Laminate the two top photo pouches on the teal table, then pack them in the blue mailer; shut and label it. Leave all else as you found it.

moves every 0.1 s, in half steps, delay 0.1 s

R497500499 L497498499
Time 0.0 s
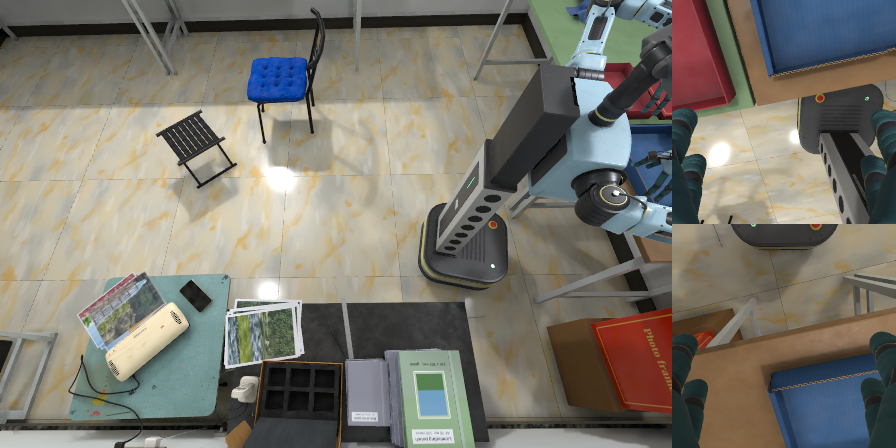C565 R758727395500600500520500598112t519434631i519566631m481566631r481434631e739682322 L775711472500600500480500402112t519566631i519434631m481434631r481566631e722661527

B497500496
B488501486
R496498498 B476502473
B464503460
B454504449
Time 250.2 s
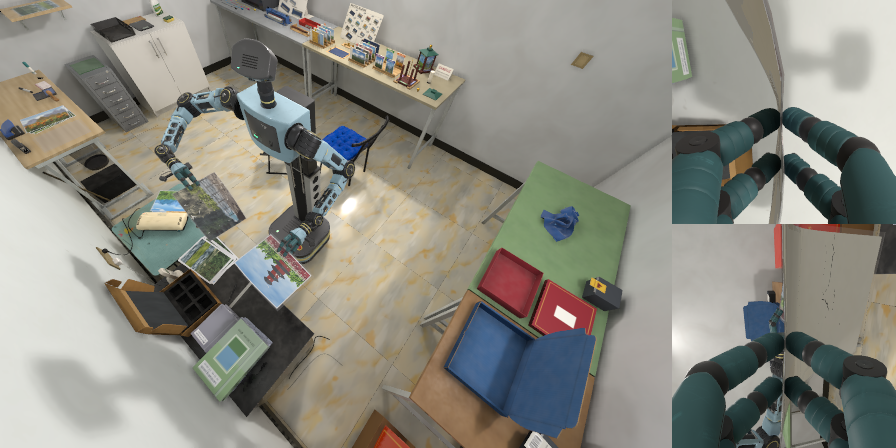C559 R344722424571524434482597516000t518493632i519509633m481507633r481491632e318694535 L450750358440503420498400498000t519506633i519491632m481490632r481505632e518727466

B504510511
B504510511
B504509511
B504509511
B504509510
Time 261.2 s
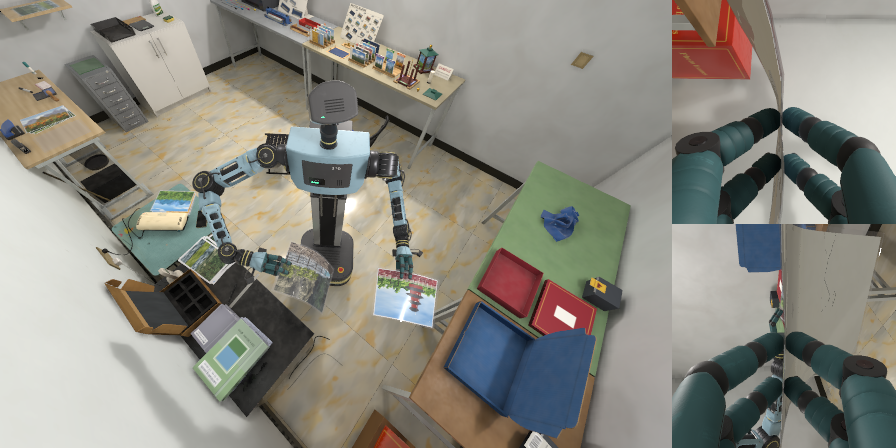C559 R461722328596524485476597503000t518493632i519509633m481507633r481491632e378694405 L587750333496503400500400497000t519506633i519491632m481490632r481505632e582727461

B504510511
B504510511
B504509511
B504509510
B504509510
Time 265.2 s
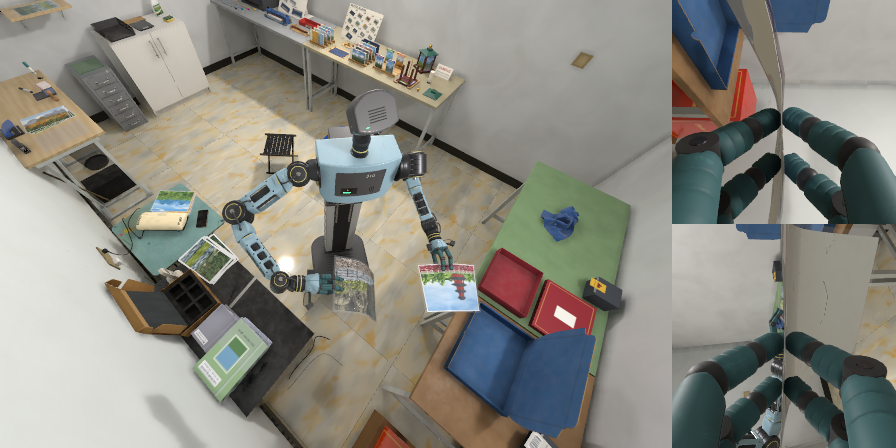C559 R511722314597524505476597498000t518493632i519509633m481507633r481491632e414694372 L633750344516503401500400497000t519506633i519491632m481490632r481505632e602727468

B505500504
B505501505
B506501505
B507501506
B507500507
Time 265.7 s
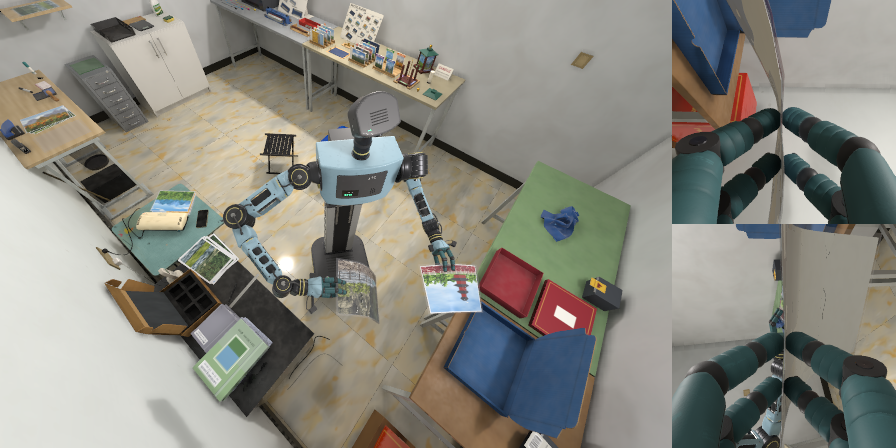C559 R514722310597524507476597498000t518493632i519509633m481507633r481491632e416694367 L636750343518503402501400497000t519506633i519491632m481490632r481505632e602727466

B508500507
B509501507
B509501508
B510501509
B510501509
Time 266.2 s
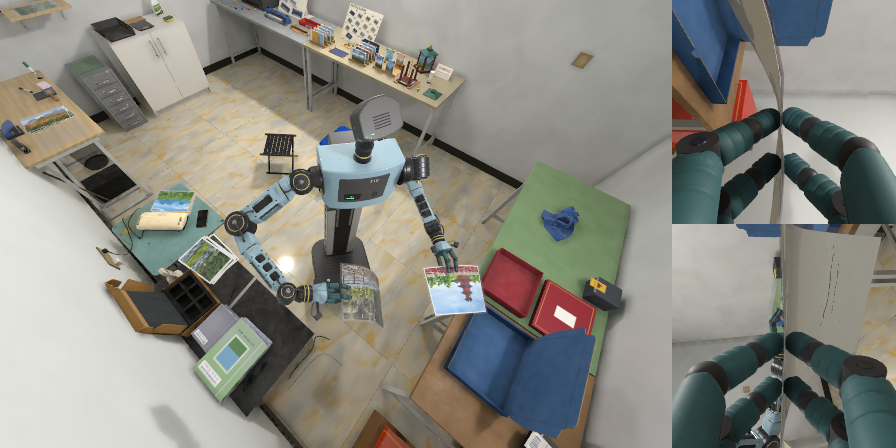C559 R519722305597524510476597497000t518493632i519509633m481507633r481491632e419694359 L639750341521503402501400497000t519506633i519491632m481490632r481505632e602727464

B510501509
B510501509
B511501509
B511501509
B511501509
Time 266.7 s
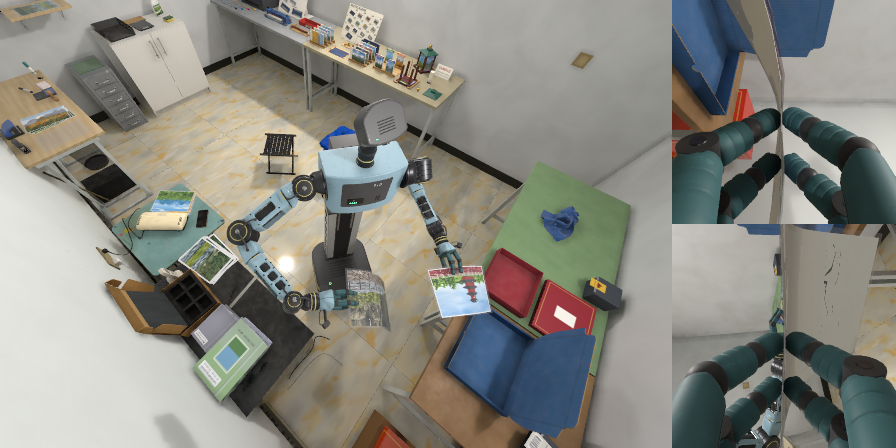C559 R525722300596524513476597496000t518493632i519509633m481507633r481491632e423694349 L644750340524503403501400497000t519506633i519491632m481490632r481505632e603727461

B510501509
B510501509
B510500508
B509500508
B508501508
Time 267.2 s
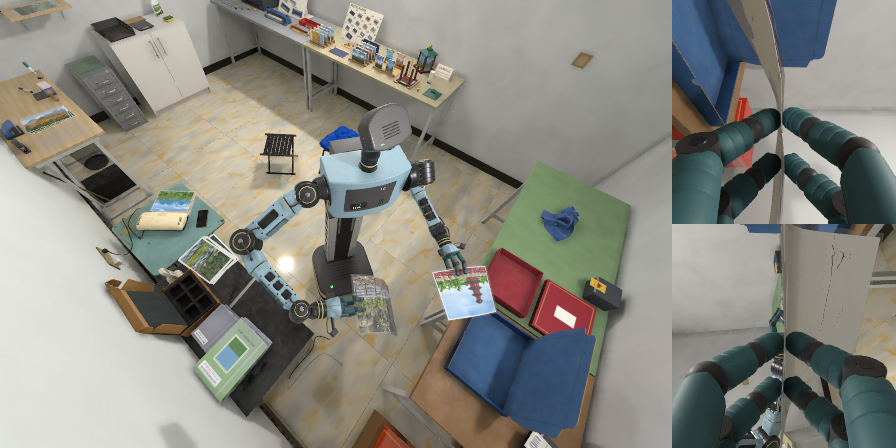C559 R531722294596524516477597496000t518493632i519509633m481507633r481491632e427694341 L648750338527503404501400497000t519506633i519491632m481490632r481505632e603727458

B508501507
B508501506
B507501506
B506500505
B505500504
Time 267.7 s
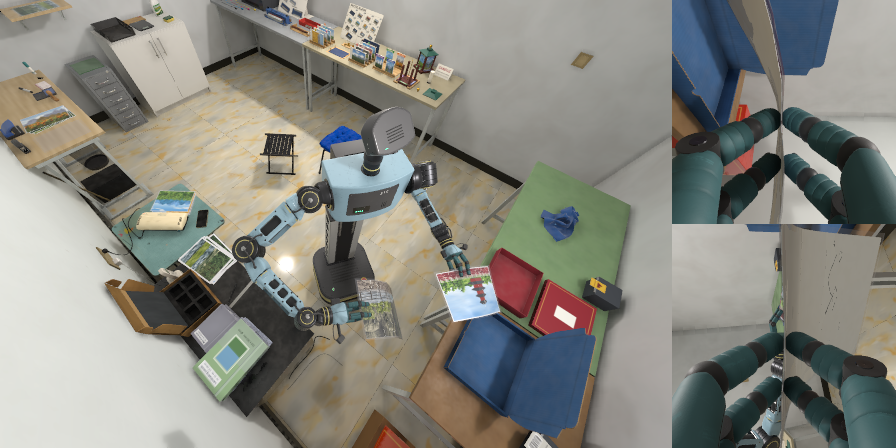C559 R535722291595524519477597495000t518493632i519509633m481507633r481491632e431694335 L652750337530503405501400497000t519506633i519491632m481490632r481505632e604727456

B504500503
B503500503
hold
B501500501
hold
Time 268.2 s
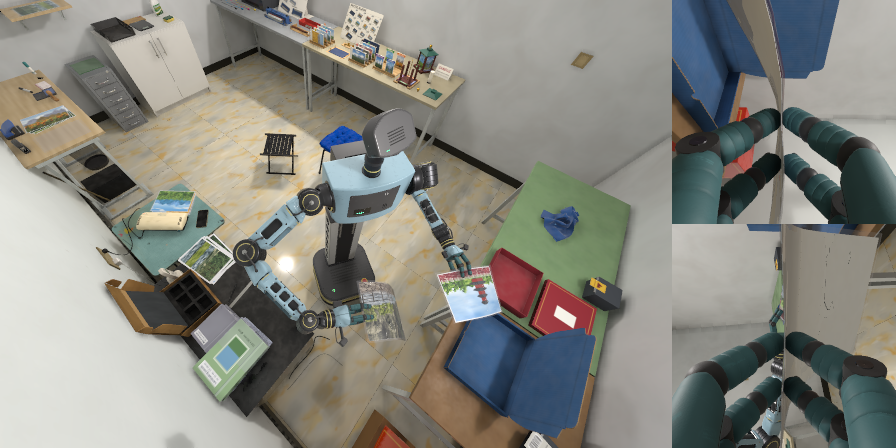C559 R537722289595524519477597495000t518493632i519509633m481507633r481491632e432694332 L653750337530503405501400497000t519506633i519491632m481490632r481505632e604727456

B501500501
B501501501
B502501502
B503500503
B505500504
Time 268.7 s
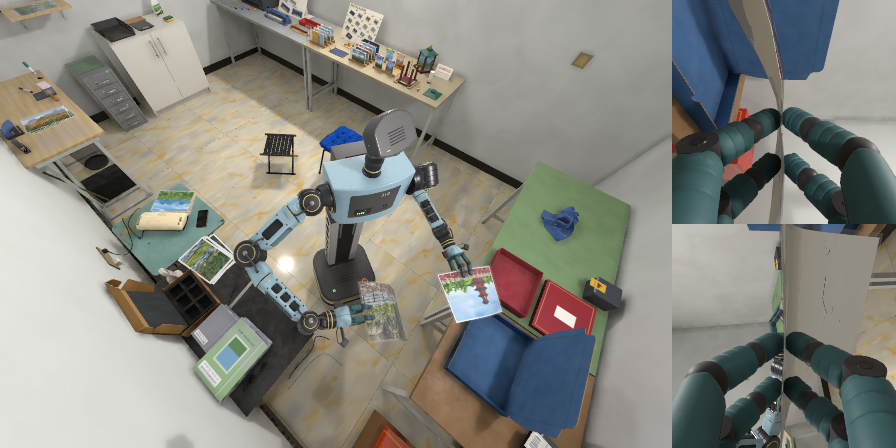C559 R538722289595524520477597495000t518493632i519509633m481507633r481491632e433694331 L654750337531503405501400498000t519506633i519491632m481490632r481505632e604727455

B505500504
B506500505
B506501505
B507501506
B508501507
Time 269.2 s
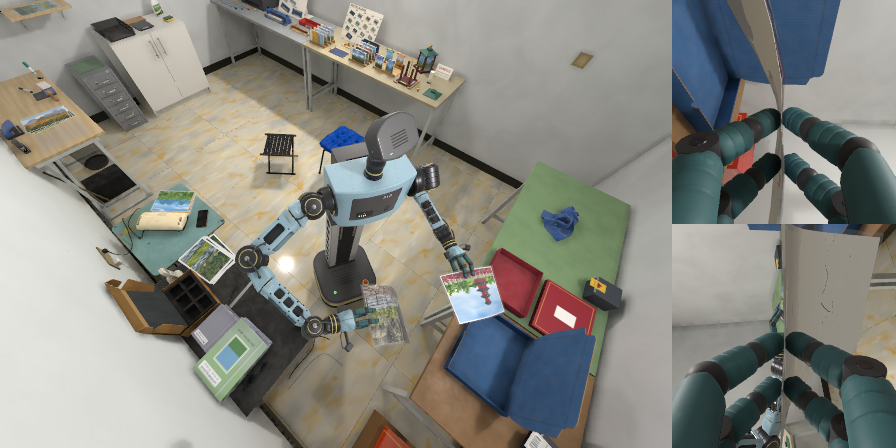C559 R541722286595524522477597494000t518493632i519509633m481507633r481491632e436694326 L656750336533503406501400498000t519506633i519491632m481491632r481505632e604727453

B508501507
B508501507
B509500508
B510500509
B510501509
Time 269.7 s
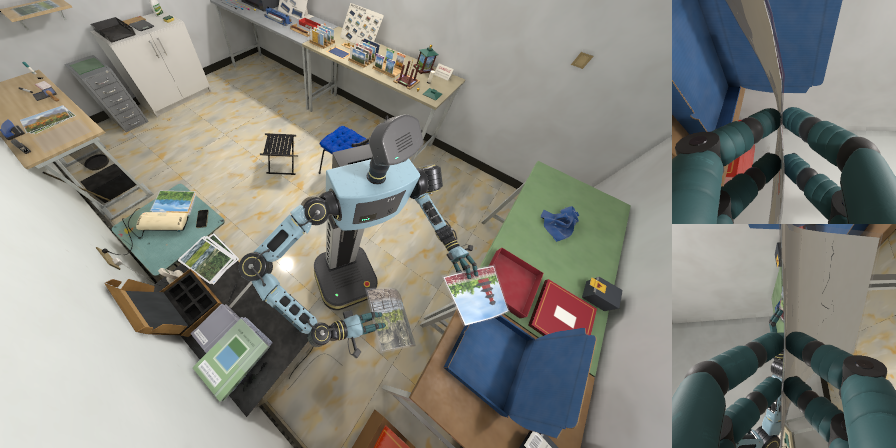C559 R547722281594524525477597493000t518493632i519509633m481507633r481491632e440694318 L660750336536503407501400498000t519506633i519491632m481491632r481505632e605727451

B510501509
B511501509
B511501509
B511501509
B511501509
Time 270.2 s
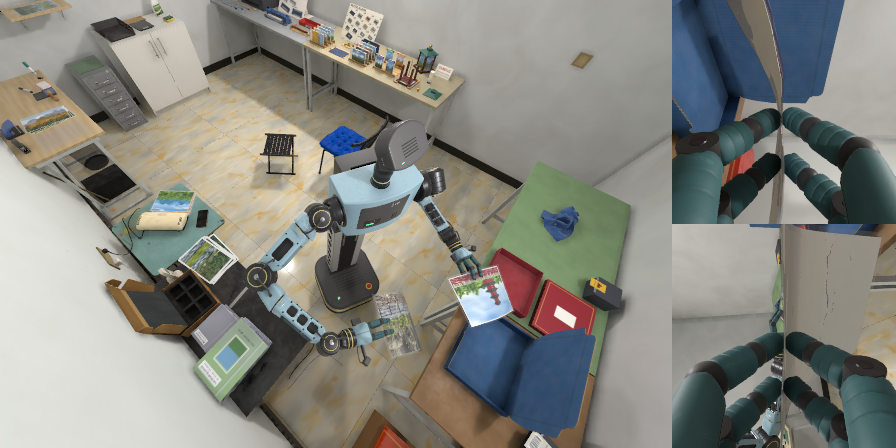C559 R554722277593524528477597493000t518493632i519509633m481507633r481491632e446694310 L665750335539503408501400498000t519506633i519491632m481491632r481505632e606727448

B510501509
B510501509
B510501509
B510501509
B510501508
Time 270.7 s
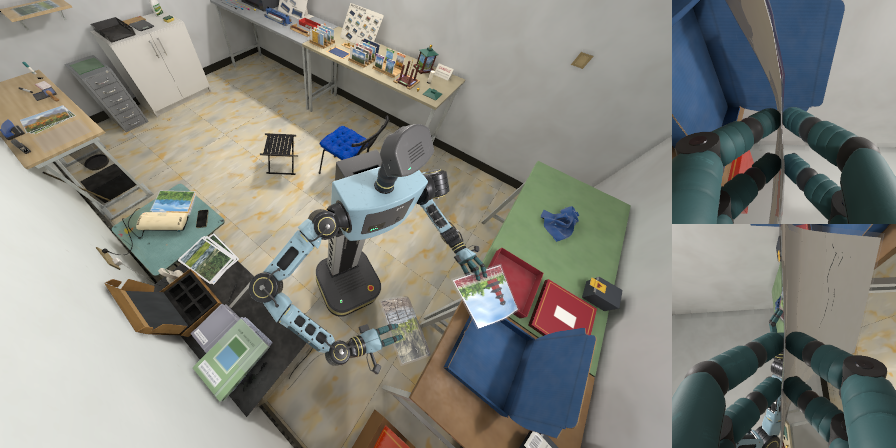C559 R561722272592524531478597492000t518493632i519509633m481507633r481491632e451694302 L670750334542503409501400498000t519506633i519491632m481491632r481505632e607727446

B509500508
B509500508
B508501507
B508501506
B507501506
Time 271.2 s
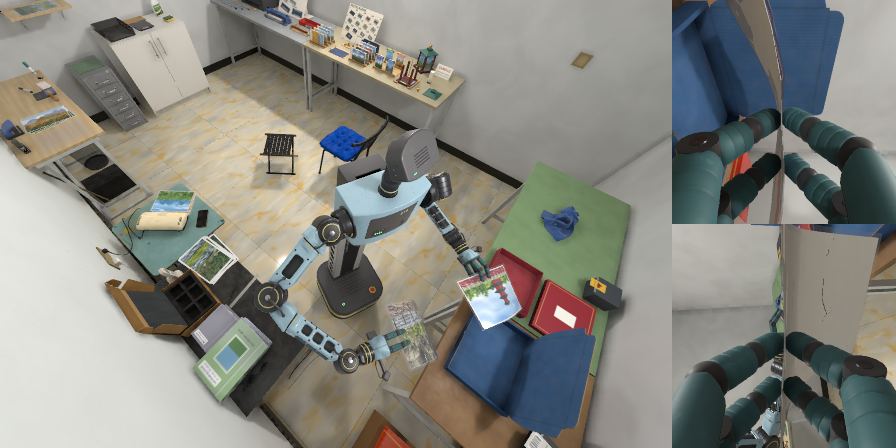C559 R566722269591524534478597491000t518493632i519509633m481507633r481491632e456694295 L674750334545503411501400498000t519506633i519491632m481491632r481505632e607727443

B506500506
B505500505
B505500504
B504501503
B503501503
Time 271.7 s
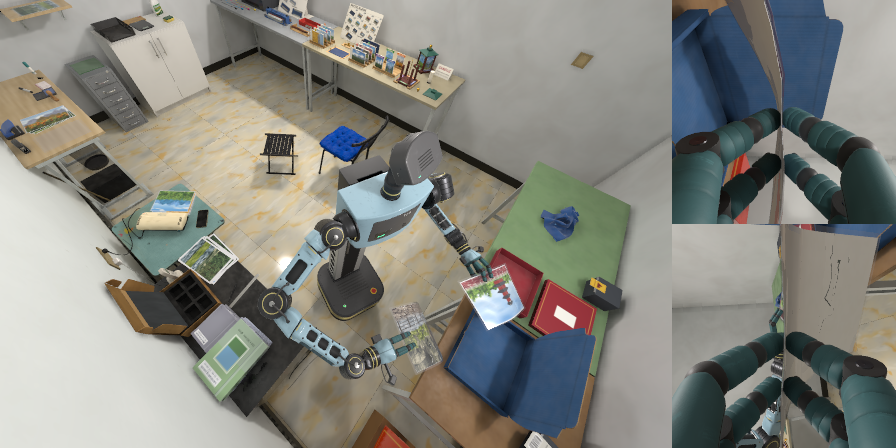C559 R570722267591524535478597491000t518493632i519508633m481507633r481491632e459694291 L676750334546503411501400498000t519506633i519491632m481491632r481505632e608727442

hold
B501500501
hold
B501500501
hold
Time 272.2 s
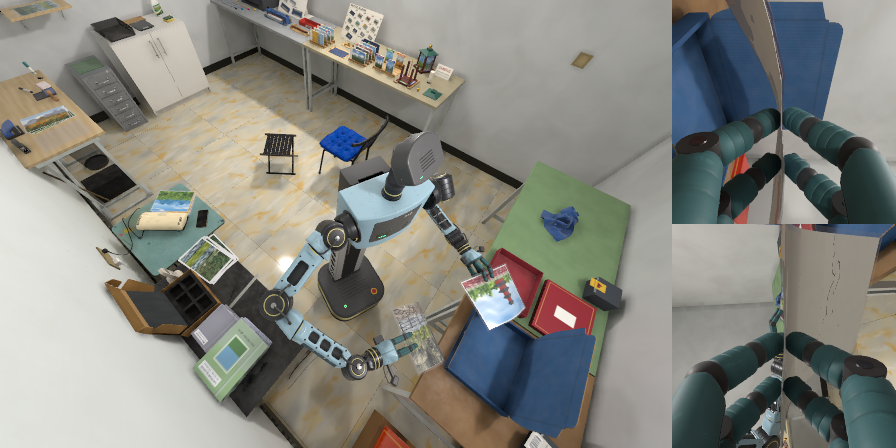C559 R571722266590524536478597491000t518493632i519508633m481507633r481491632e460694290 L677750334547503412501400498000t519506633i519491632m481491632r481505632e608727442

B502500502
B504500503
B504500503
B504500503
B505501504
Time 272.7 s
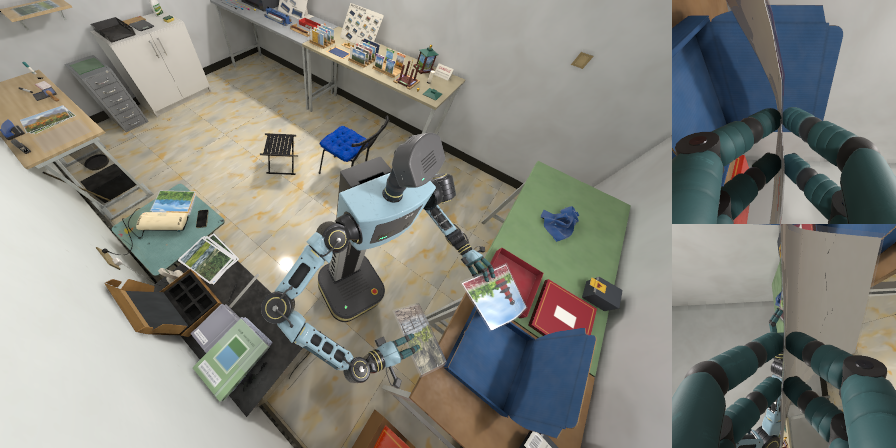C559 R573722265590524537478597491000t518493632i519508633m481507633r481491632e462694288 L679750333547503412501400498000t519506633i519491632m481491632r481505632e608727441

B506501506
B507500506
B508500506
B508501507
B508501508
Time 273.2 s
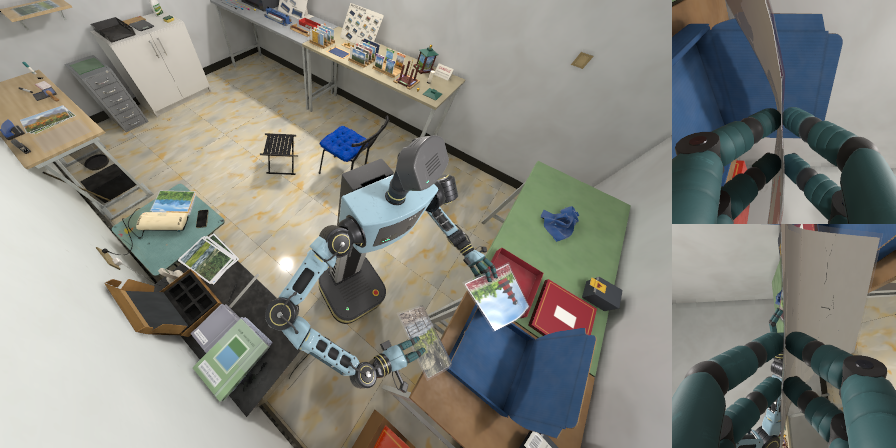C559 R578722262589524539478597490000t518493632i519508633m481507633r481491632e467694283 L682750333550503413501400498000t519506633i519491632m481491632r481505632e609727439

B509501508
B510501508
B510501508
B510501509
B510501509
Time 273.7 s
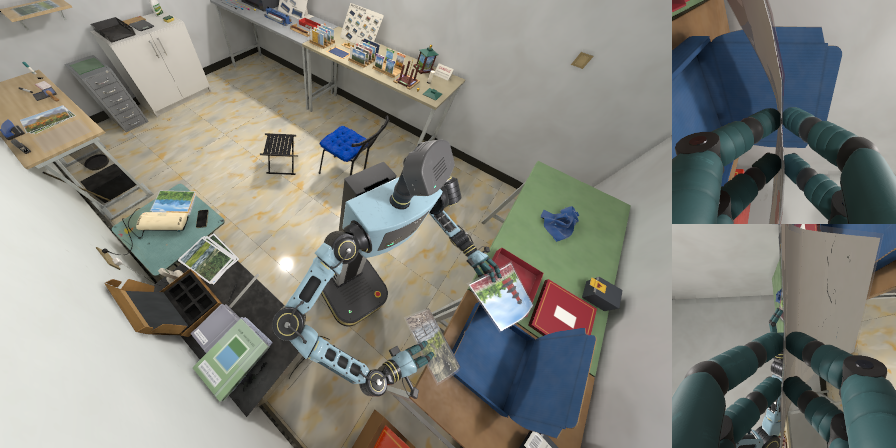C559 R585722259588524542479597489000t518493632i519508633m481507633r481491632e473694276 L686750333552503415501400498000t519506633i519491632m481491632r481505632e610727437

B511500509
B511500509
B511501509
B510501509
B510501510
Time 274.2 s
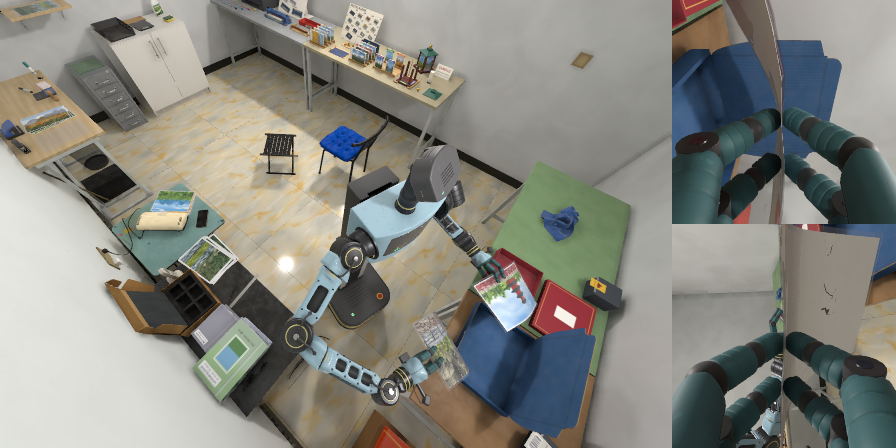C559 R592722255586524545479597489000t518493632i519508633m481507633r481491632e480694268 L691750333555503417502400498000t519506633i519491632m481491632r481505632e612727434

B510501509
B510501509
B510501509
B510501508
B509501507
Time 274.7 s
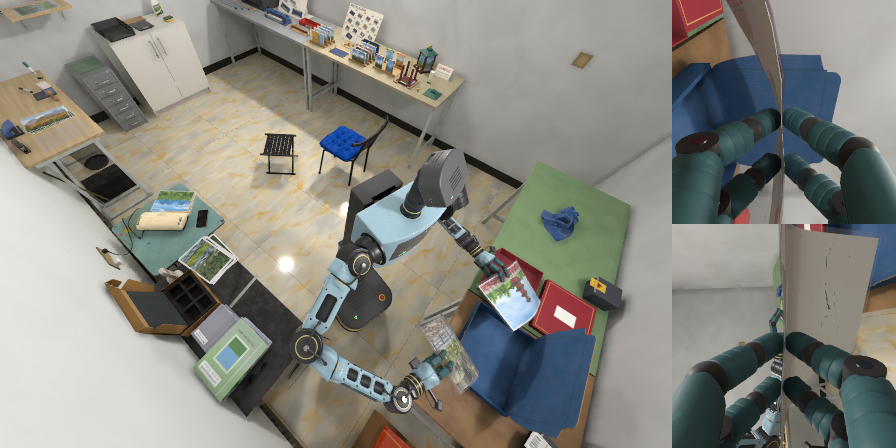C559 R600722253585524547479597488000t518493632i519508633m481507633r481491632e487694262 L696750334558503419502400498000t519506633i519491632m481491632r481505632e613727431

B508501507
B508500507
B508500507
B507501506
B506501505
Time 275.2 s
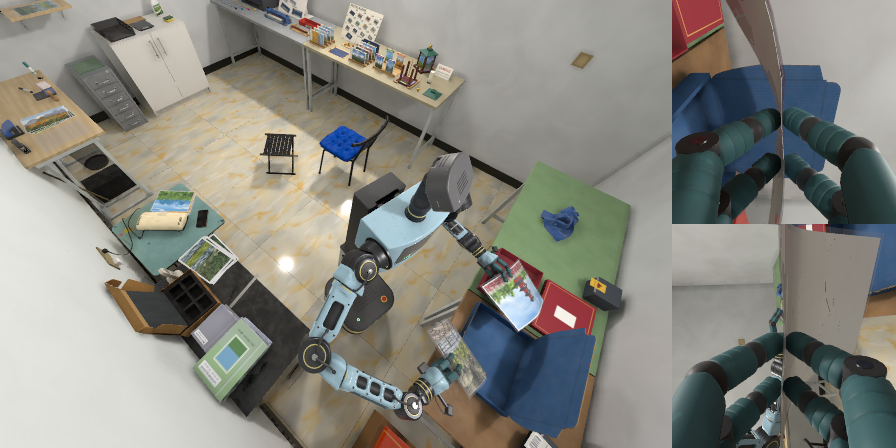C559 R606722250583524550480597487000t518493632i519508633m481507633r481491632e492694257 L699750334560503420502400498000t519506633i519491632m481491632r481505632e614727430

B505500504
B504500504
B503500503
B503500502
B502500502
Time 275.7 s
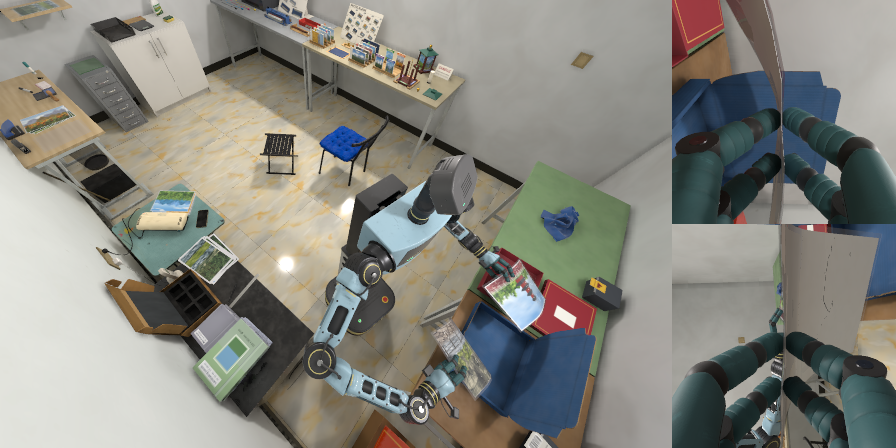C559 R608722249583524551480597487000t518493632i519508633m481507633r481491632e495694254 L701750334561503421502400498000t519506633i519491632m481491632r481505632e615727429

hold
B501501501
hold
B501500501
B502500502
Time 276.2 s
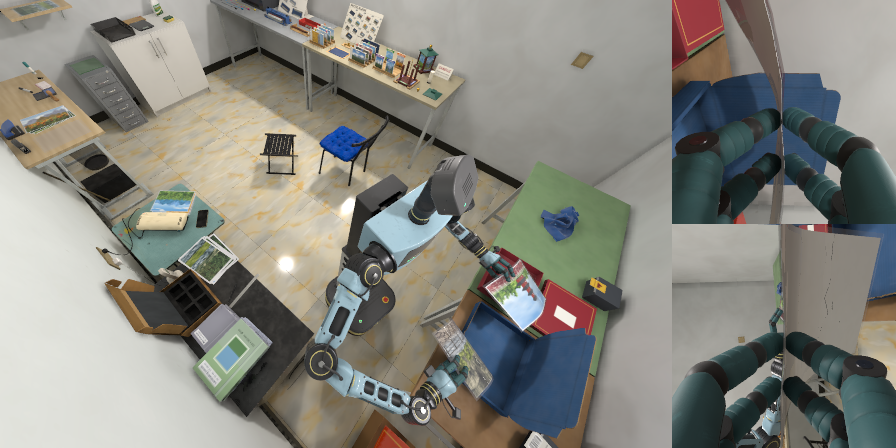C559 R610722249583524551480597487000t518493632i519508633m481507633r481491632e496694253 L702750335561503421502400498000t519506633i519491632m481491632r481505632e615727428

B504500503
B504500503
B505500504
B506501505
B506501506
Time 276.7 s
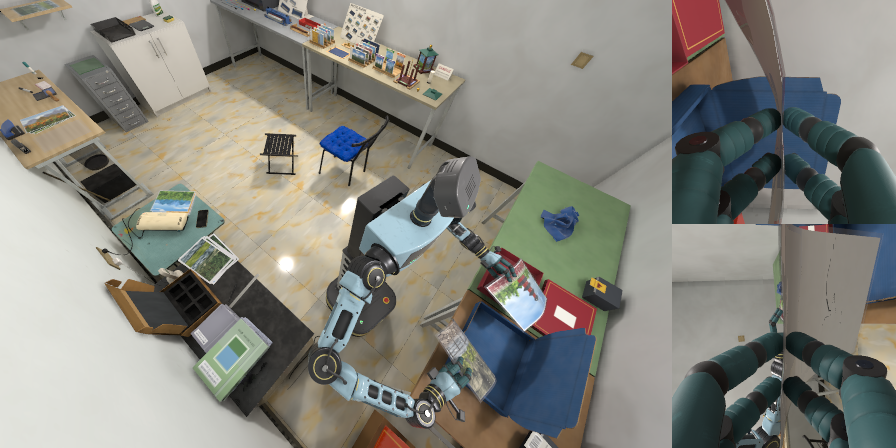C559 R613722248582524552480597487000t518493632i519508633m481507633r481491632e499694251 L704750334563503422502400498000t519506633i519491632m481491632r481505632e616727427

B507500506
B508500506
B508501507
B508501508
B509501508
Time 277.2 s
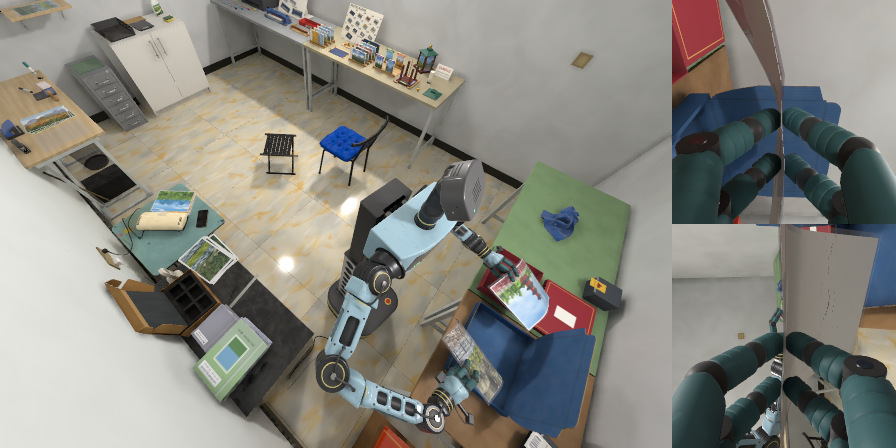C559 R618722246580524554480597486000t518493632i519508633m481507633r481491632e505694246 L707750335565503424502400498000t519506633i519491632m481491632r481505632e617727426

B510501508
B510501509
B510501509
B511501509
B511501509
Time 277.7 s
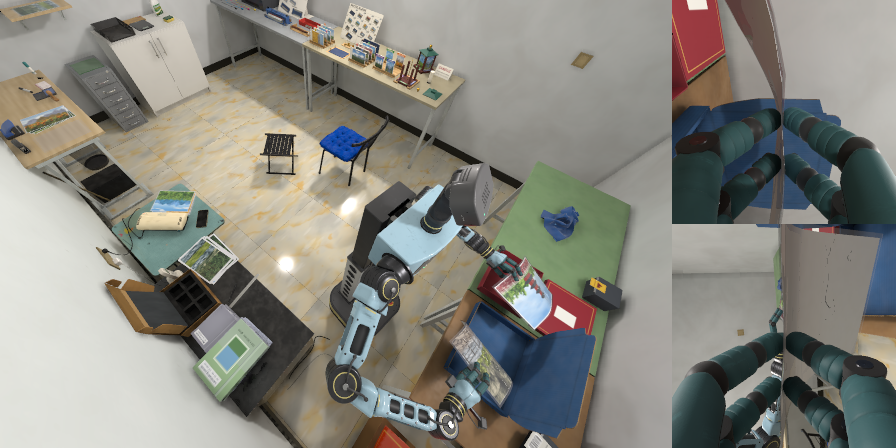C559 R626722244579524557481597486000t518493632i519508633m481507633r481491632e513694240 L712750336567503426502400498000t519506633i519491632m481491632r481505632e619727423

B511501509
B510501509
B510500510
B511500509
B511501509
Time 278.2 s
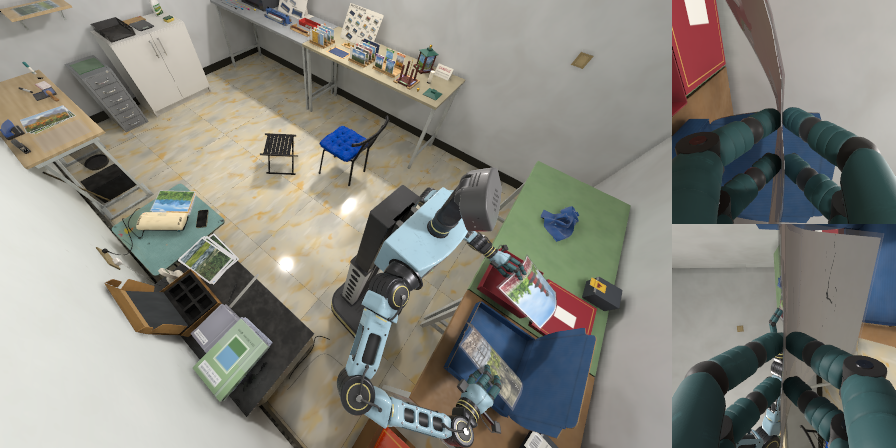C559 R634722242577524560482597485000t518493632i519508633m481507633r481491632e521694234 L717750337570503428502400498000t519506633i519491632m481491632r481505632e620727421

B510501509
B509501508
B509501508
B509501508
B508501507
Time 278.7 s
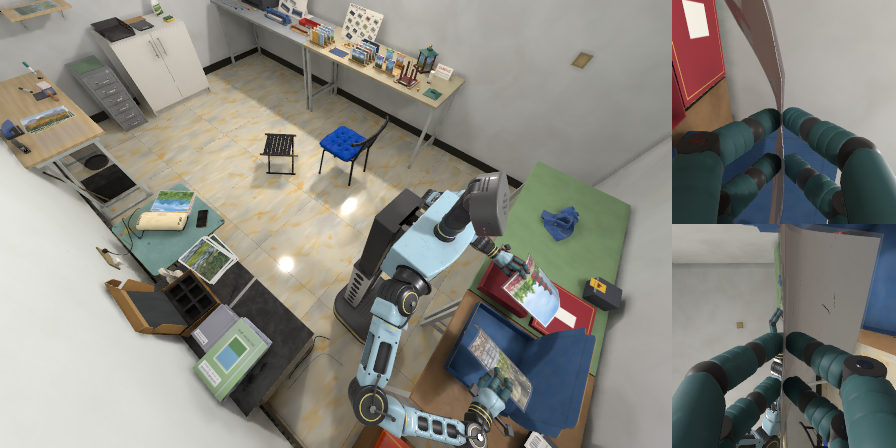C559 R642722241575524562482597484000t518493632i519508633m481507633r481491632e529694229 L721750338572503431502400498000t519506633i519491632m481491632r481505632e622727419

B507501506
B507500506
B506500505
B505500505
B505501504
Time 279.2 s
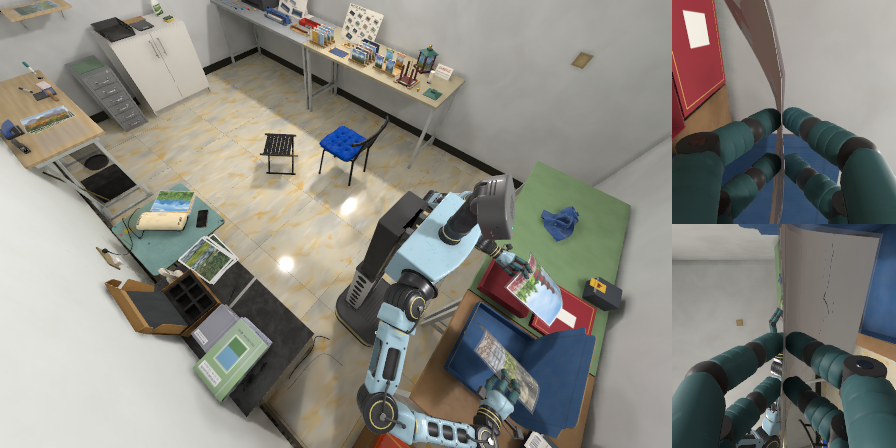C559 R647722240573524564482597484000t518493632i519508633m481507633r481491632e534694225 L724750339573503432502400498000t519506633i519491632m481491632r481505632e623727417

B504501503
B503500503
B502500502
hold
B501500501
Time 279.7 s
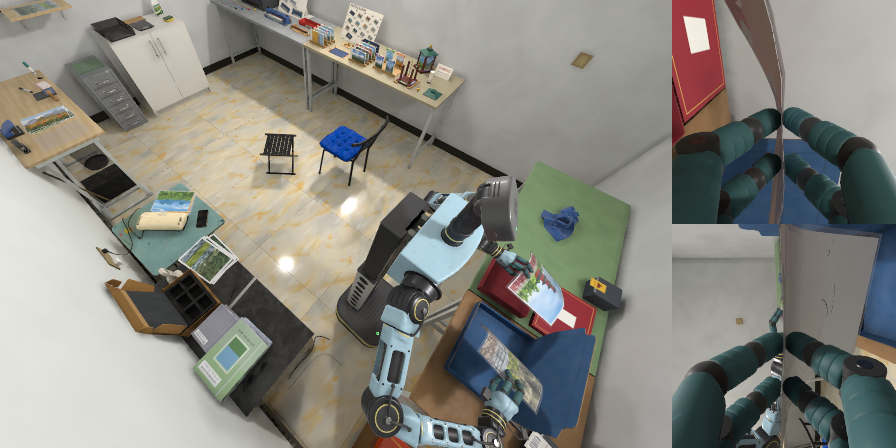C559 R649722239573524564482597484000t518493632i519508633m481507633r481491632e536694224 L725750339574503433502400498000t519506633i519491632m481491632r481505632e624727417

B505500504
B508501507
B507501506
hold
hold
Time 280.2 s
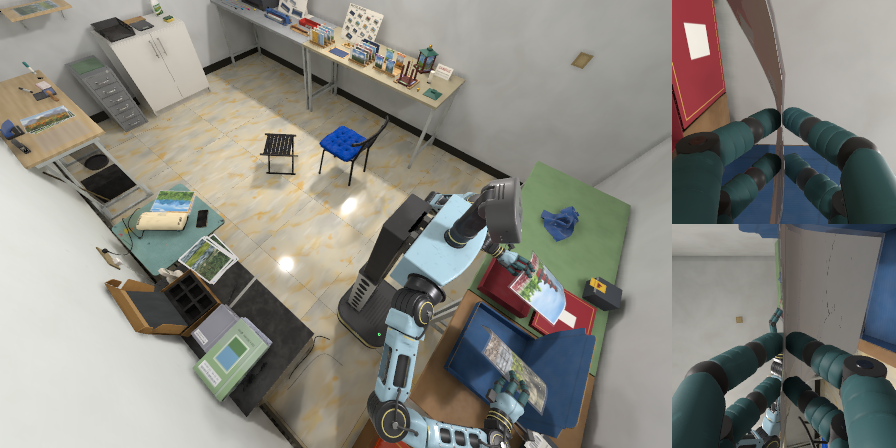C559 R653723238572524566482597484000t518493632i519508633m481507633r481491632e541694222 L728751339575503434502400498000t519506633i519491632m481491632r481505632e625727416

hold
hold
hold
hold
hold
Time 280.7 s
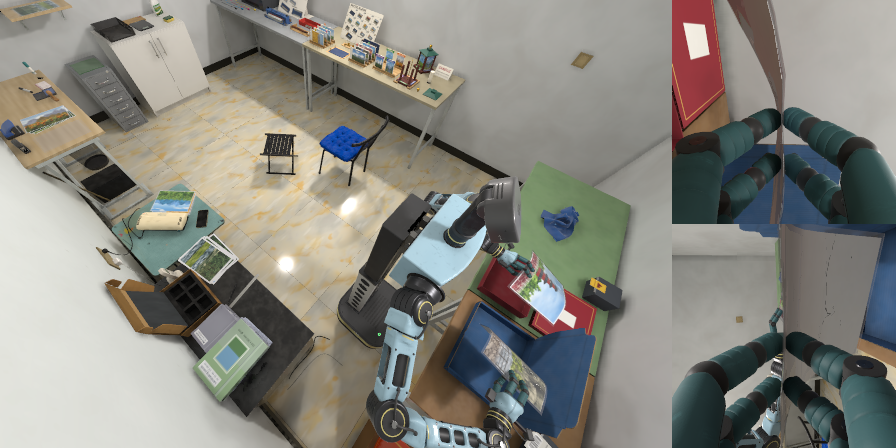C559 R652722239572524566483597484000t518493632i519508633m481507633r481491632e540694222 L727750340575503434502400498000t519506633i519491632m481491632r481505632e625727416

hold
hold
hold
hold
hold
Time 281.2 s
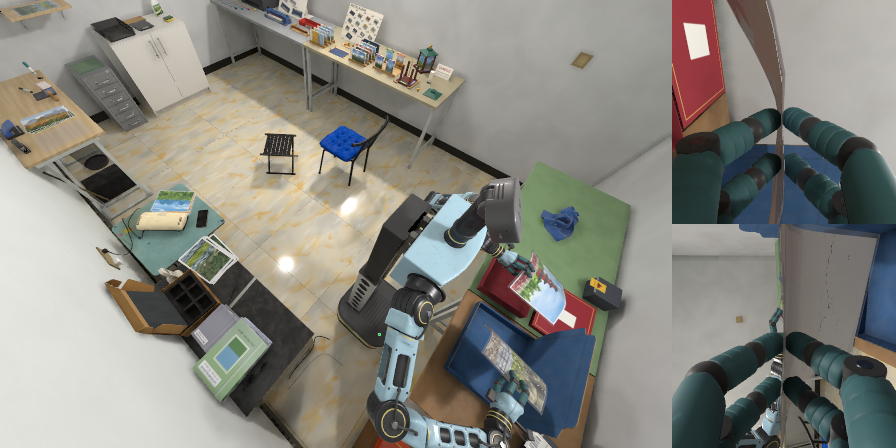C559 R652722239572524566483597484000t518493632i519508633m481507633r481491632e540694222 L727750340575503434502400498000t519506633i519491632m481491632r481505632e624727416

hold
hold
hold
R505506506500498500500
R514514508500496500500
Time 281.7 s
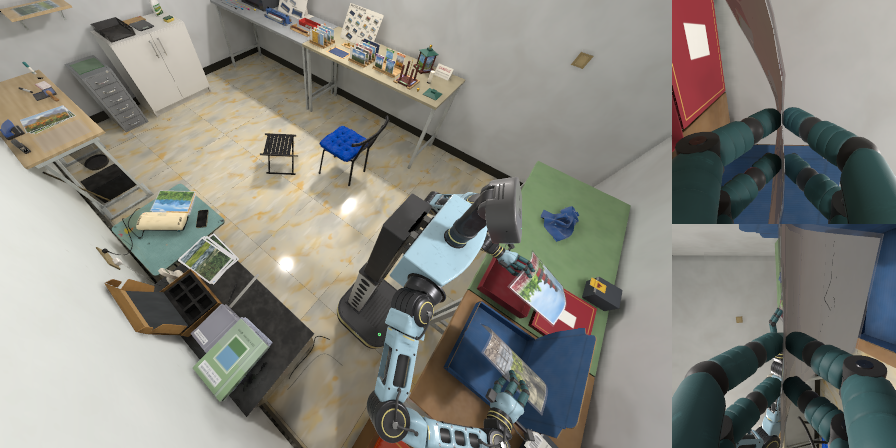C559 R653722239572524566483597484000t518493632i519508633m481507633r481491632e541694222 L727750340575503434502400498000t519506633i519491632m481491632r481505632e624727416

R532528513501494498500
R545540517501492498500
R554550522502490499500
R559556526502488501500
R561558526500488500500
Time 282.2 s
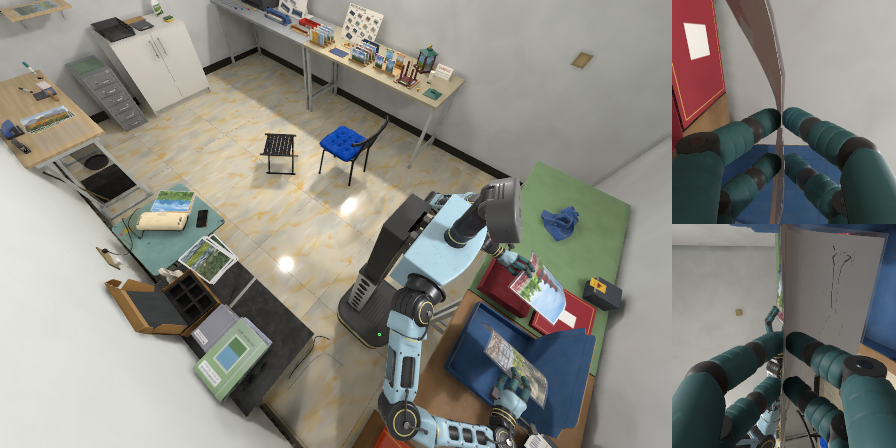C559 R662731242567522571485597484000t518493632i519508633m481507633r481491632e552702222 L728750340575503434502400498000t519506633i519491632m481491632r481505632e624727416

R563558527501488498500
R563558527501488498500
R561558526501488498500
R553556524500490500500
R544556519
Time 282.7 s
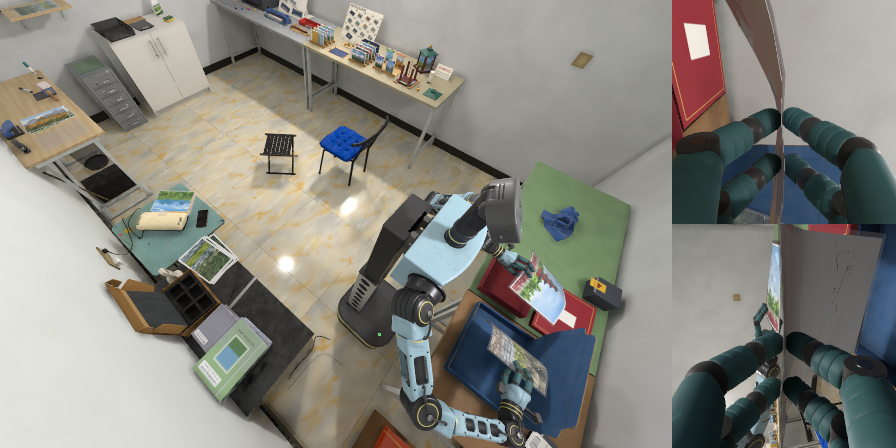C559 R675743247560521577487598484000t518493632i519508633m481507633r481491633e571710227 L728750340575503434502400498000t519506633i519491632m481491632r481505632e624727416

R529556515498496501500
R516556509495498503500
R506554502493500504500
R499552498492500506500
R492550491490500507500
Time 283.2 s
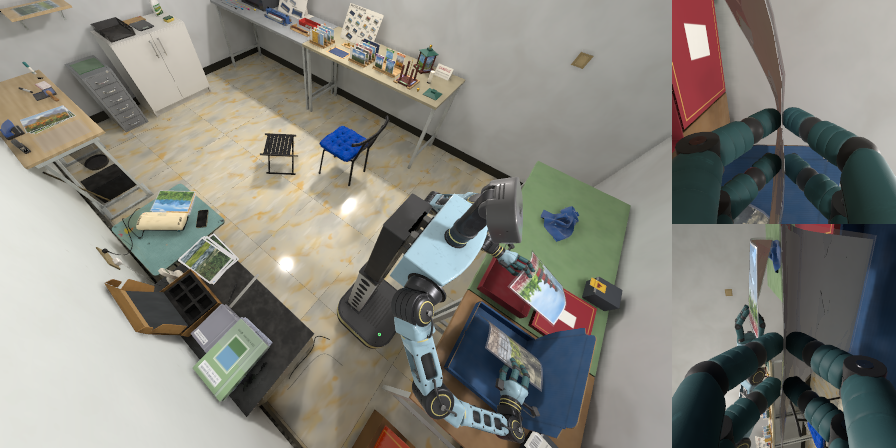C559 R679755249558524578486597481000t518493632i519508633m481507633r481491632e580713231 L728750340575503434502400498000t519506633i519491632m481491632r481505632e624727416

R487548486490502507500
R483546480487502509500
R479546479487500509500
R479546479486500511500
R481546480486500511500
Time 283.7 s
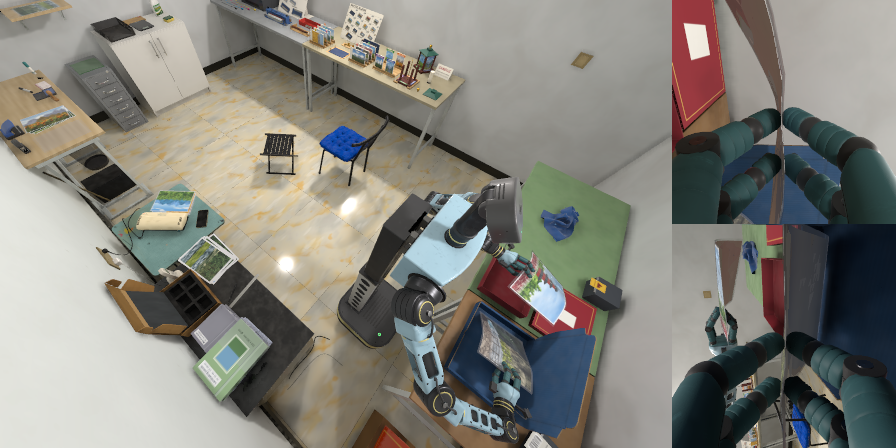C559 R676765245557534575480594473000t518493632i519509633m481507633r481491632e581714232 L728750340575503434502400498000t519506633i519491632m481491632r481505632e624727416

R481546480485500510500
R482546482484500512500
R484544485482500513500
R486544485482500513500
R487544488482500513500
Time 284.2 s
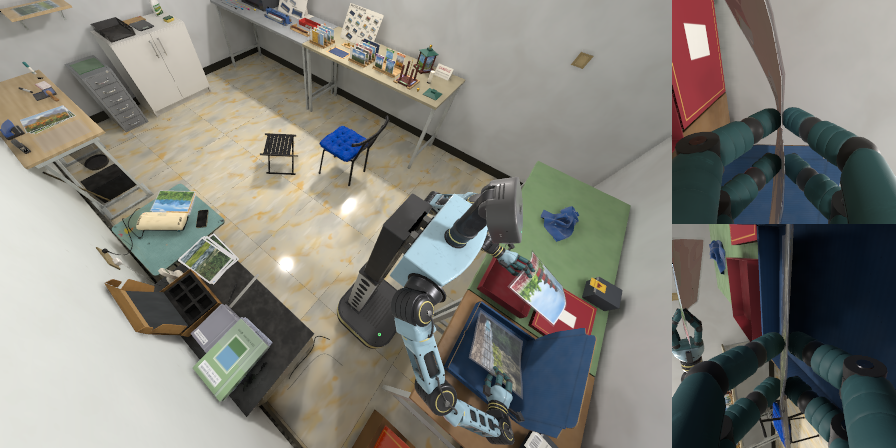C559 R672775241553547571472588463000t518493632i519509633m481507633r481491632e582714232 L728750340575503434502400498000t519506633i519491632m481491632r481505632e624727416

R489544488482500513500
R491542489481500515500
R490540491479500515500
R493534496478500517500
R496530499478500517500
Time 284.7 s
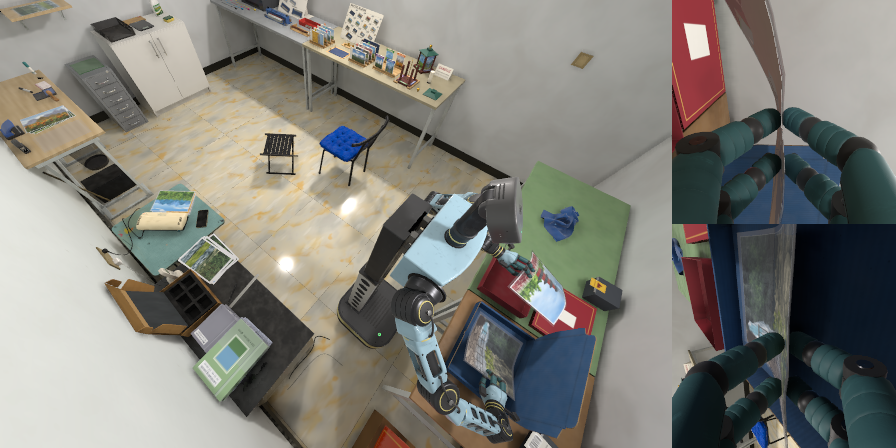C559 R671784239548561563463579451000t518493632i519509633m481507633r481492632e584713233 L728750340575503434502400498000t519506633i519491632m481491632r481505632e624727416

R498526501478500517500
R499524502479500515500
R499518502482500511500
R499514502487500509500
R499506502e507490496
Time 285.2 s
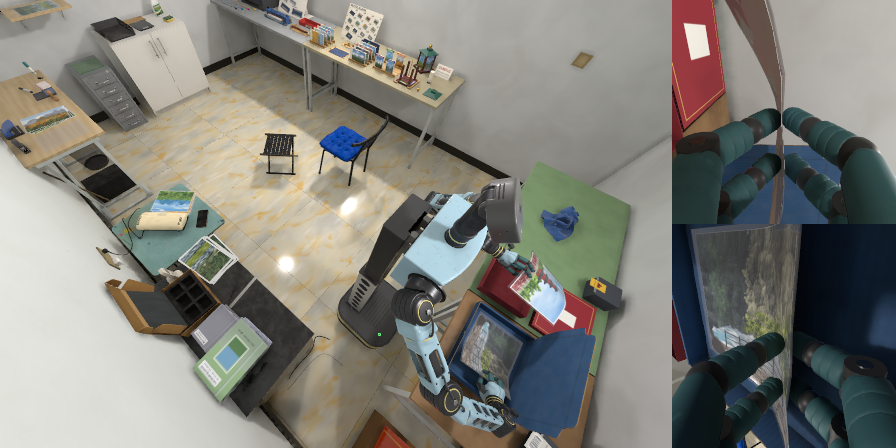C559 R670790239541573555456568442000t518493632i519509633m481507634r481492632e585711232 L728750340575503434502400498000t519506633i519491632m481491632r481505632e624727416

Re507492498
hold
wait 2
Rt500528482i500461471r500538472
Rt500520488i500470480m500469479r500528481
Rt500502496i500492493m500492492r500507494
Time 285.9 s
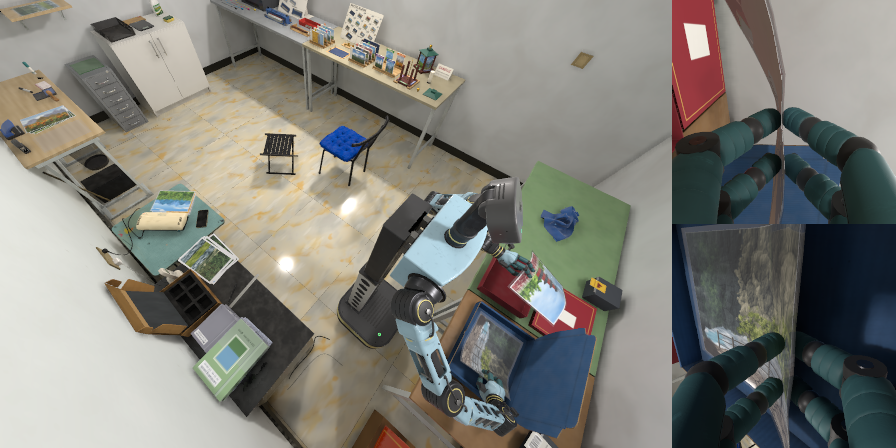C559 R671790239540574554455567441000t518493632i519509633m481507634r481492632e586710232 L728750340575503434502400498000t519506633i519491632m481491632r481505632e624727416

Rt500489499i500508498m500510497r500491499
Rt500487500i500511499m500513498r500488500
Rt500487501i500512501m500514500r500487501
Rt500495500i500506500m500507500r500493500
Rt500499500i500502500m500501500r500498500
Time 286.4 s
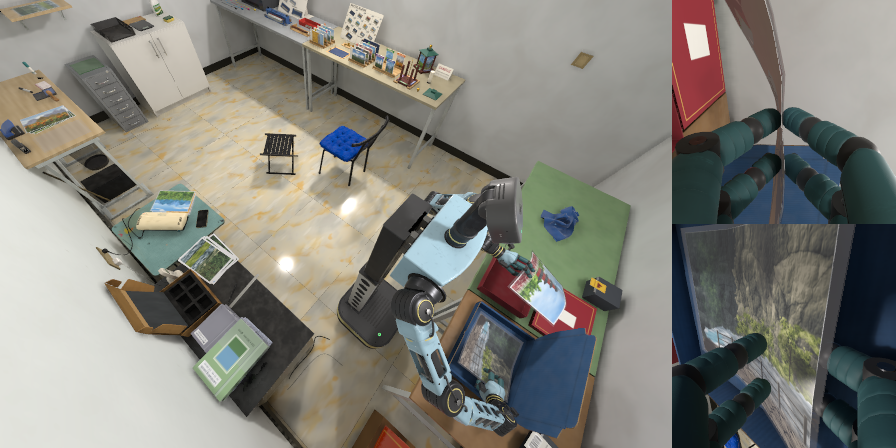C559 R671790239540574554455567441024t518479631i519519631m481520631r481480631e586710232 L728750340575503434502400498000t519506633i519491632m481491632r481505632e624727416

Rt500501500r500501500
Rt500501500r500501500
hold
Le495506490
Le489510482
Le483514474
Le480516469
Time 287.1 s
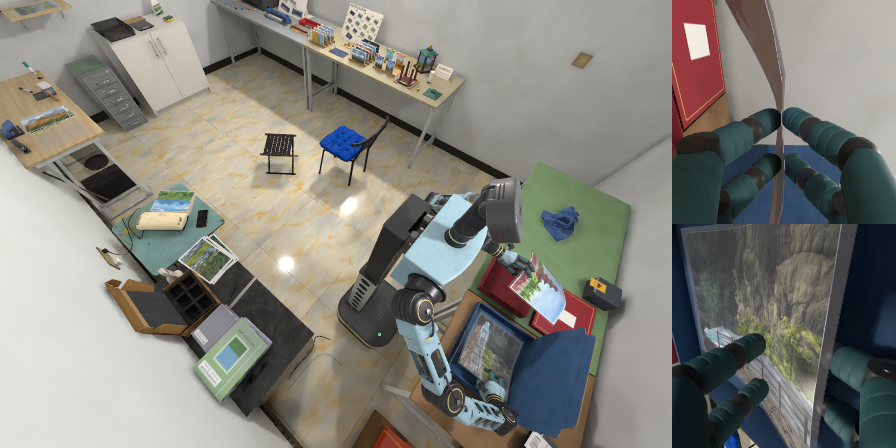C559 R671790239540574554455567441023t518480631i519519631m481519631r481481631e586710232 L728750340575503434502400498000t519506633i519491632m481491632r481505632e623728414

L498498499e477518464
Le475520457
Le475520457
L496500499
L489500495
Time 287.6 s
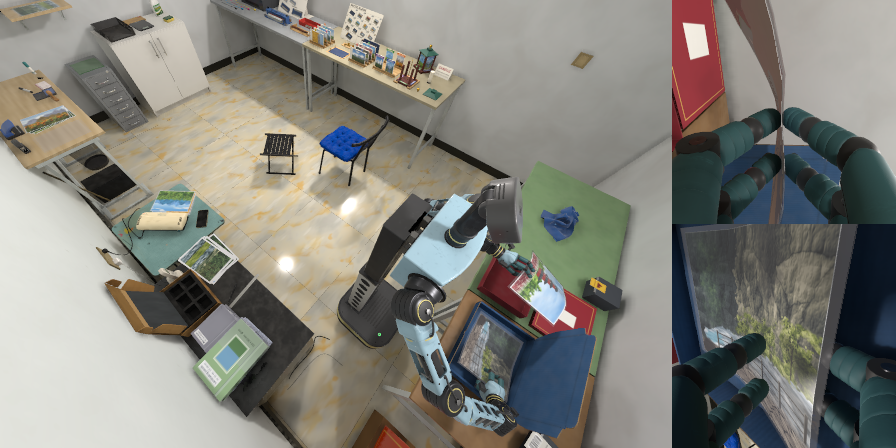C559 R671790239540574554455567441023t518480631i519519631m481519631r481481631e586710232 L728750340575502434502400498000t519506633i519491632m481491632r481505632e618732406

R496496499 L475502484501500502500
R495494496 L457502471505500506500
R490488491 L436504454507498506500
R486484485 L421506442508498509500
R480478482 L413506435508498509500
